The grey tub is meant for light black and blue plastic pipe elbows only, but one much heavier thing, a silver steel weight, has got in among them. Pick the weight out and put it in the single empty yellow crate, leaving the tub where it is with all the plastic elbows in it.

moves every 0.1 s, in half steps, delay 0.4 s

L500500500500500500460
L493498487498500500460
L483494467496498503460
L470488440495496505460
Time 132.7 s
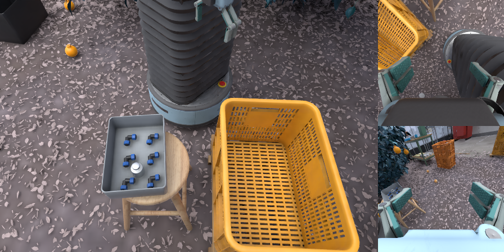C559 R409615513442529424427523564120e464550587 L524619410500600500429500571120e577576434

L456484421491496506477
L448482408489496508500
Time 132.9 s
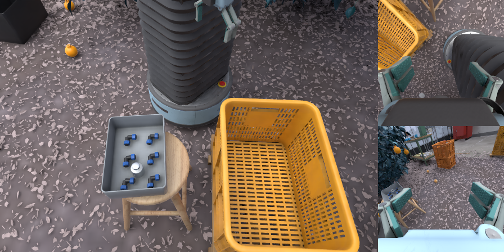C559 R409615513442529424427523564120e464550587 L524619410500600500429500571113e577576434

L443480405487494509500
L441476405488494510500
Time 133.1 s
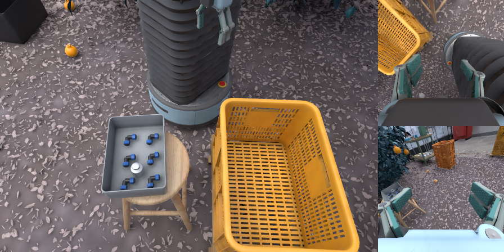C559 R409615513442529424427523564120e464550587 L521618406499600498429500570077e575576431

L440476408488494510500
L440474408486494511500
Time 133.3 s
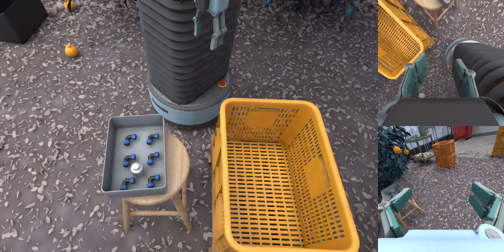C559 R409615513442529424427523564120e464550587 L516616397497600496427501569065e571577425

L438474410486494511500
L436472410486494511500
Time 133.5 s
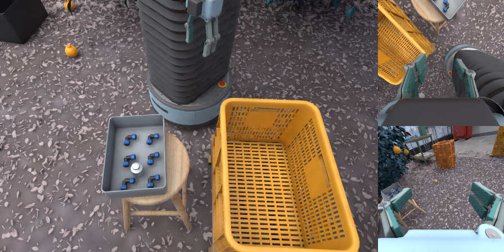C559 R409615513442529424427523564120e464550587 L510614386494599492426501567065e565578420

L435472413485494509500
L433472415485494509500
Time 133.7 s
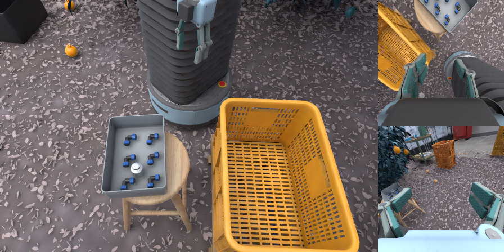C559 R409615513442529424427523564120e464550587 L504611377490599489425500566065e558578414

L431470415485496509500
L431470415486496511500
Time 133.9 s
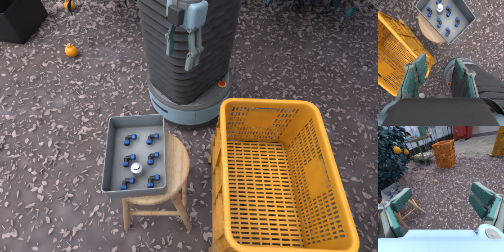C559 R409615513442529424427523564120e464550587 L497609367487598485423500564065e550578410

L431470417486494511500
L432468419485494509500
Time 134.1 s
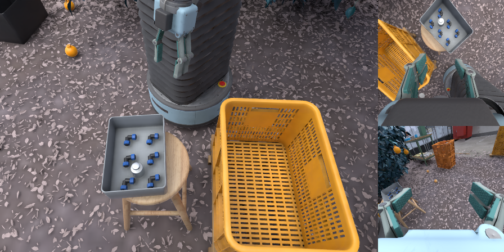C559 R409615513442529424427523564120e464550587 L490606358485597481422500562065e542576406

L432468421485494509500
L443474436487494509500
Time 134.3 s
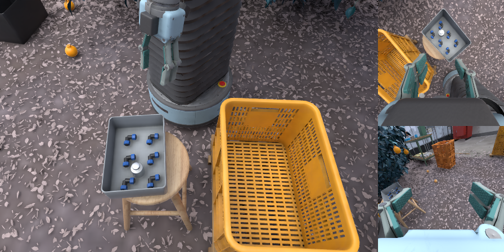C559 R409615513442529424427523564120e464550586 L483603349482596477421500561065e533574402

L458480453489496506500
L476486472
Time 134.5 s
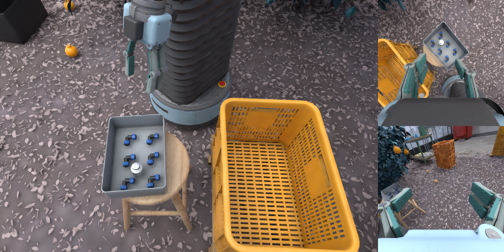C559 R409615513442529424427523564120e464550586 L476600340479594473420499560065e525570399

L490492488
hold
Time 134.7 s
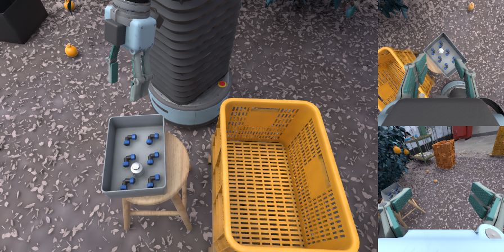C559 R409615513442529424427523564120e464550586 L468597332477592469419499558065e518564395

hold
hold
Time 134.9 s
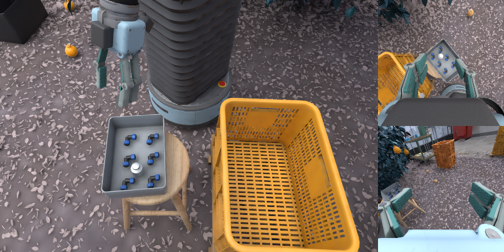C559 R409615513442529424427523564120e464550586 L465595328477591467418500557065e513560394

R500502500 L500504500
R500508500e500508500 L500510500e502512502
